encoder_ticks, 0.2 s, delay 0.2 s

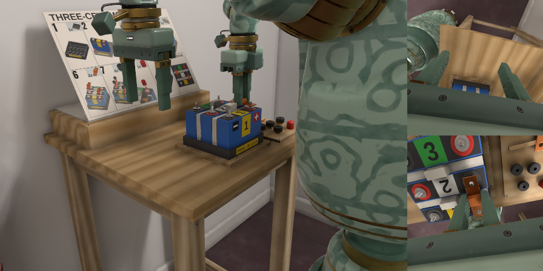R joints 111 17 -110 118 -108 83 -107, 356 -36 121, 0 0 -100, 0 -100 0, 19. L joints 130 61 -121 133 130 -95 5, 355 255 184, -1 0 -100, 100 0 -1, 80. Torso joints 339. Base. Camera -107 615 336, 63 -69 -36, -74 -67 -2
3316,2244,797,3390,815,2995,831,19,3529,2744,676,3557,3529,965,2100,80,339,0,0,2048

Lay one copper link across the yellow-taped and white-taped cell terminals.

3310,2244,791,3390,809,2990,835,0,3529,2744,676,3557,3529,965,2100,80,339,0,0,2048
